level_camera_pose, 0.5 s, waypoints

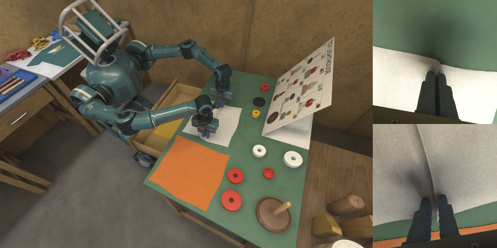R 4 693 451, 0 100 -1, 88 0 -47, 11. L 99 689 630, 0 100 0, 89 0 -46, 3. Base. Camera 1506, -10 79 60, 99 13 0
R501673363500600499588500453011 L525672408500600500589500454003 B500500500

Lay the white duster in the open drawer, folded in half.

R501674363501600500588499453010 L522673409500600500588500453033
